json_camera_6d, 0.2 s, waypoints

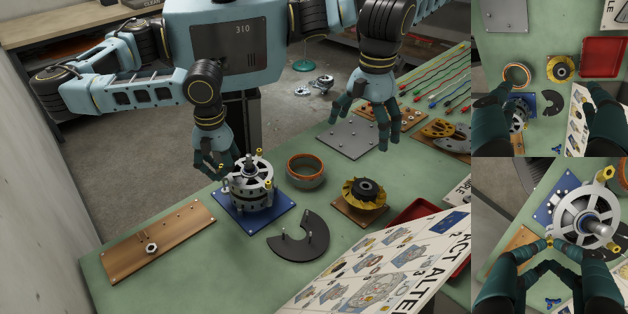R -39 32 696, 8 75 65, 97 9 -23, 6, tips 19 -10 128, 19 12 130, -19 4 129, -19 -5 129. L 266 -62 638, 9 76 65, 59 49 -65, 110, tips 19 63 131, 19 -63 131, -19 -63 131, -19 63 132. Base. Camera 611, -9 -76 -65
{"right": {"position": [-0.039, 0.032, 0.696], "rotation": [0.232, -0.650, 0.724, 0.969, 0.090, -0.230], "gripper": 0.006, "thumb": [0.019, -0.010, 0.128], "index": [0.019, 0.012, 0.130], "middle": [-0.019, 0.004, 0.129], "ring": [-0.019, -0.005, 0.129]}, "left": {"position": [0.266, -0.062, 0.638], "rotation": [0.804, -0.438, 0.402, 0.588, 0.486, -0.647], "gripper": 0.110, "thumb": [0.019, 0.063, 0.131], "index": [0.019, -0.063, 0.131], "middle": [-0.019, -0.063, 0.131], "ring": [-0.019, 0.063, 0.132]}, "base": [0.000, 0.000, 0.000]}

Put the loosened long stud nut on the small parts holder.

{"right": {"position": [-0.068, 0.036, 0.675], "rotation": [0.610, -0.557, 0.564, 0.788, 0.350, -0.506], "gripper": 0.000, "thumb": [0.019, 0.021, 0.107], "index": [0.019, -0.034, 0.085], "middle": [-0.019, -0.038, 0.084], "ring": [-0.019, 0.037, 0.085]}, "left": {"position": [0.266, -0.062, 0.638], "rotation": [0.804, -0.439, 0.400, 0.588, 0.486, -0.647], "gripper": 0.110, "thumb": [0.019, 0.064, 0.131], "index": [0.019, -0.064, 0.131], "middle": [-0.019, -0.064, 0.131], "ring": [-0.019, 0.063, 0.132]}, "base": [0.000, 0.000, 0.000]}
